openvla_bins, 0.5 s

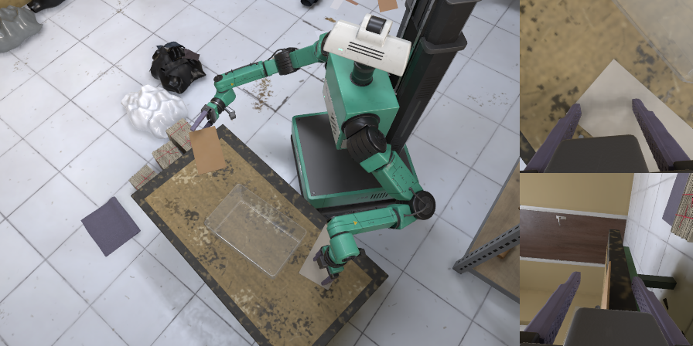R -259 -158 1564, -51 77 -37, 4 45 89, 70. L 199 320 1276, -16 49 86, -27 -86 44, 70. Camera 1618, -4 -45 -89

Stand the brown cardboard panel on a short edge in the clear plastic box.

127 130 127 128 128 128 223 128 129 131 128 128 128 223
